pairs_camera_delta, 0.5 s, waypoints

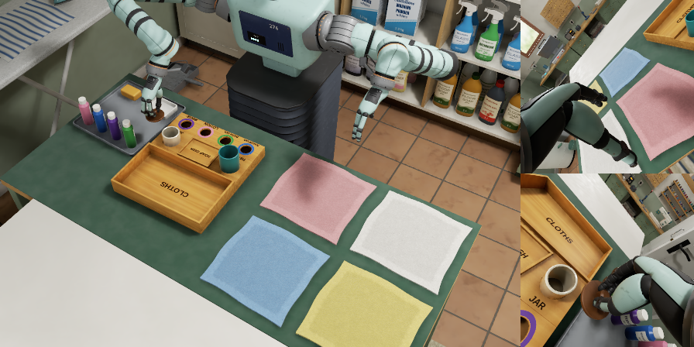R -320 -189 1799, 2 67 75, -52 64 -56, 10, tips 13 28 104, 17 49 105, 3 51 106. L 279 -128 1588, 2 67 74, 53 -64 56, 81, tips 13 10 103, 18 -89 104, 3 -89 105. Base. Camera 1333, -2 -67 -74

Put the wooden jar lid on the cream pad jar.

R: position x=+46 y=+39 z=-12 rotation rx=-0.2 ry=+0.0 rz=-0.1 grip=-10 thumb thumb_x=+0 thumb_y=+11 thumb_z=-3 index index_x=+0 index_y=-6 index_z=-1 middle middle_x=+1 middle_y=-7 middle_z=-3 | L: position x=+1 y=+0 z=+0
